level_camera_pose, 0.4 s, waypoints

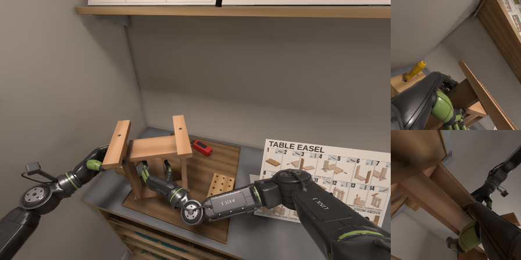R -142 471 394, -17 -14 97, -98 0 -18, 42, tips 15 17 124, 21 74 125, 4 75 125, -12 75 121, -27 90 109. L -241 387 362, 98 0 21, 21 2 -98, 53, tips 15 -14 124, 21 -82 125, 4 -82 126, -12 -82 122, -27 -77 109. Base. Head -13 38. Camera 639, 0 61 79, 100 0 0
R465618349483486597402500482042t500500500i500500500m500500500r500500500l500500500 L440597341598500521521502402053t500500500i500500500m500500500r500500500l500500500 B500500500 E500500

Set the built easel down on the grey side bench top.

R465618349483486597402500482030t500504500i500493500m500492500r500492500 L440597341598500521521502402038t503448480i499530493m500518496r500508499
